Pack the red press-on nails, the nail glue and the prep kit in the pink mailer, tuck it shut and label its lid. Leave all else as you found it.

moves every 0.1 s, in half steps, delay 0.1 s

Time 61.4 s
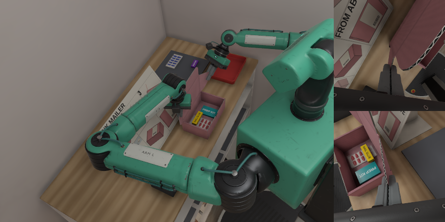C552 R507772506447574459439500579001e627732504 L475764450501600508600500490001e423693370

R506498484500538500500 L513498498501460501500
R506498484500538500500 L513500498500462500500
R506498484500540500500 L513498501501462499500
R505498483500538500500 L510498501500460500500
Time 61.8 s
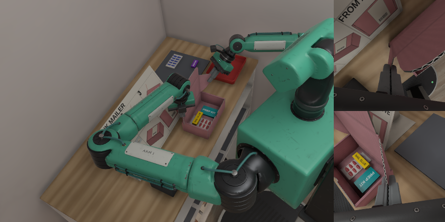C552 R509772503437574475463500593001e636730502 L478764450498600508598500519001e424694372

R503498481500538500500 L511498502500460500500
R503498481500538500500 L511498502500460500500
R500498482500540500500 L510498504501462499500
R500498482499538499500 L510498504501462499500
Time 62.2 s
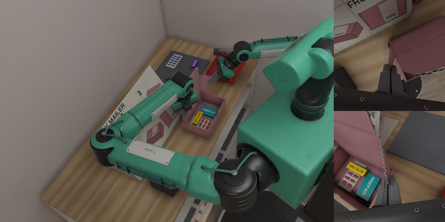C552 R510772500433574494491500600001e640731500 L480764451496600507589500546001e425695375

R497500482499538499500 L510500504500462500500
R497500482500538500500 L510500506501462501500
R496498483500538500500 L509498508501462501500
R495498482499538499500 L507498507501462499500e509500516
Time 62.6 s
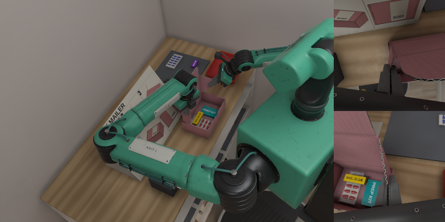C552 R510772496434574516524500597001e637740496 L482764453494600506570500572001e427697379

R495500482499536499500 L507498507501462499500
R493500483500532500500 L506498505501466501500
R497500489500520500500 L504498504501480501500
hold
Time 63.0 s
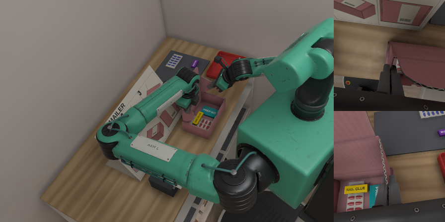C552 R509772494440574531546500589001e632746493 L484764454493600504551500586001e429697381

hold
hold
hold
R501502493502504504500 L505500497504494504500
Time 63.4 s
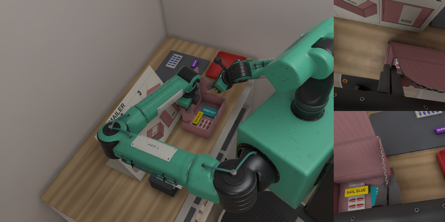C552 R509772493441574533548500587001e631748492 L484764455492600504548500588001e429697382

R502506491503510511500 L511502497508488512500
R508510488510510519500 L517506493512486519500
R511512488513510525500 L522510490516490525500
R512516489514506529500 L523514489517494529500
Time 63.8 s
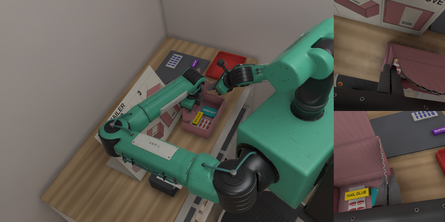C552 R509773492437567539553501585001e634751489 L485765454484598508542500591001e430697384

R511518491516502530500e548520457 L522516487519498530500
R512518492517498529500 L520518486519500530500
R511518494517496529500 L520518486516502530500
R510516495517494526500 L516516488514506529500
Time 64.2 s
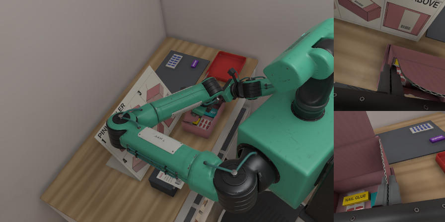C552 R511777491425547547555503584001e644756479 L490769452463591519540497591001e435697391

R510514495517492520500 L512514489511510526500
R508512497516490515500 L508512488507512522500
R507510498512488511500 L506510490503510518513
R504506498506492505500 L504506493501508511500
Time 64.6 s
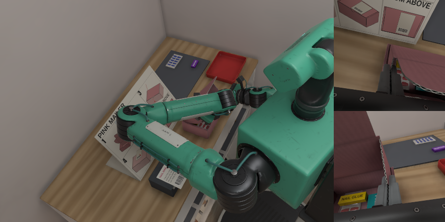C552 R513780491416527547549501587001e652760469 L493772450448581528546499589001e441699398

hold
hold
R499500499501500499500 L501494496
L515476489e506486508
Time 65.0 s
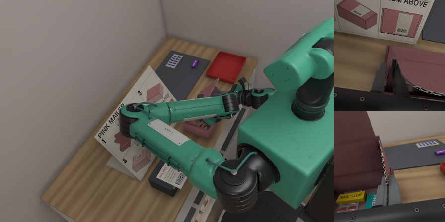C552 R514781491414524545546500589001e654760467 L493773449445578530549501587014e442699400

L530456481e512462519
L541446478497506500500e517454523
L541446478493514499500e517444520
L540448479487524499500e511444512
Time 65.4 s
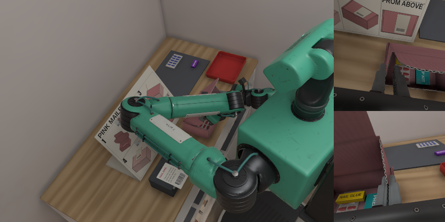C552 R514781491414523545546499589001e654760467 L499765447446578531551502586014e445693403

L540448482483530498503e507448507
L542450483483532498500
L539452484483534498503
L529452491481534497500
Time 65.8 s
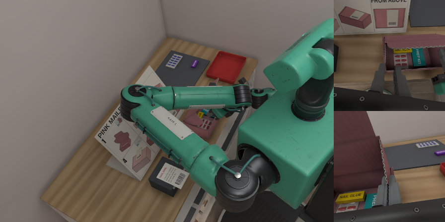C552 R514781491414523545546499589001e654760467 L507755443453582533567509574017e447682406

L518452500481534497505
L505458515483534498500
L494460524483534498505
L486462531481534497500
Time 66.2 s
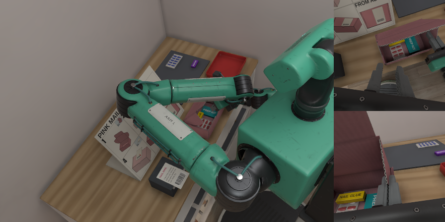C552 R514781491414523545546499589001e654760467 L512745444463587532583516553025e446674403

L484462534481534497506
L484466534483534498500
L484470534484534497505
L485478535484534497500
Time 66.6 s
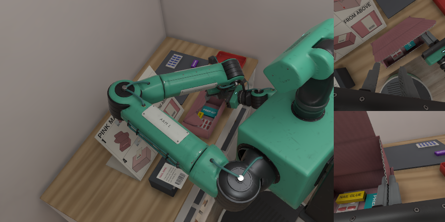C552 R514781491414523545546499589001e654760467 L509738451472592528594520528036e441669398

L486486533483534498505
L488492532483536498500
L490498529483536498504
L492504527483534498500
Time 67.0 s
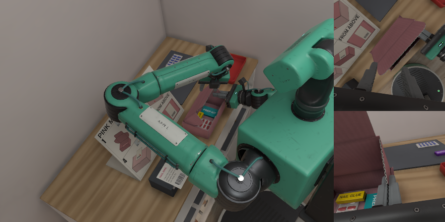C552 R514781491414523545546499589001e654760467 L505735460482596521598519497050e440669396

L490508529483534498505
L490512529483534498500
L490512529483534498505
L490514529483534498500
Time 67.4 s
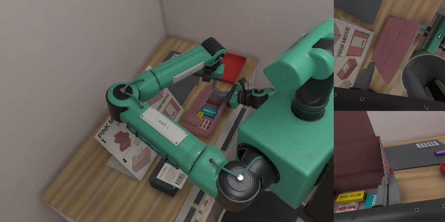C552 R514781491414523545546499589001e654760467 L504736465487598513595516474055e441671398

L492512527484532497500
L494506516491520498500
hold
hold
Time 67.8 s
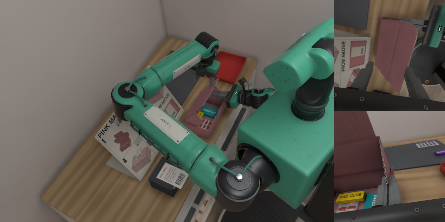C552 R514781491414523545546499589001e654760467 L502739471491599505588510453060e443674401

hold
L501522499500500500500
L501546499
L507550495499498499500e503520505
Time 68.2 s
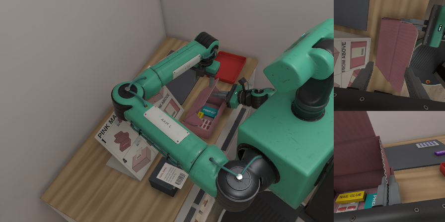C552 R514781491414523545546499589001e654760467 L502741471491599505587510453060e443675401

L512538492e505516507
L515532489
L512538492
L508540494501500501500
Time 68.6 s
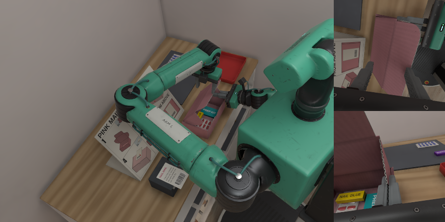C552 R514781491414523545546499589001e654760467 L504749470492600504588509453060e444679403

L505540497
L503538497
L501536496
L497534497
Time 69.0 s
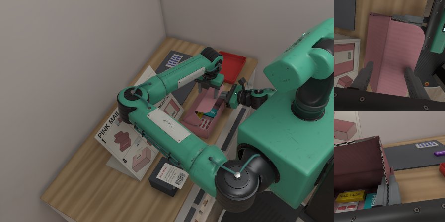C552 R514781491414523546546498589001e654760466 L506757469492600504588509453060e445684404

L494530500
R501498496497500500500 L492524503
L489524503
L486520504
